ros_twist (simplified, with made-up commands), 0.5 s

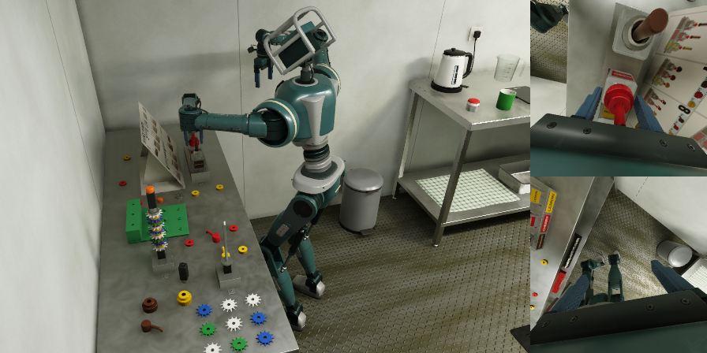R 345 -233 353, 0 0 -100, 0 -100 0, 110. L 528 106 136, 1 1 -100, 69 72 1, 57. Base. Camera -648 1525 1157, 41 -72 -56, -87 -49 0

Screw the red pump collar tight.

right_twist: {linear: {x: 0.000, y: 0.000, z: 0.000}, angular: {x: 0.00, y: 0.00, z: 0.00}}
right_gripper: {position: 0.110}
left_twist: {linear: {x: 0.000, y: -0.001, z: 0.000}, angular: {x: -0.02, y: -0.01, z: 2.21}}
left_gripper: {position: 0.057}
cmd_vel: {linear: {x: 0.000, y: 0.000}, angular: {z: 0.000}}
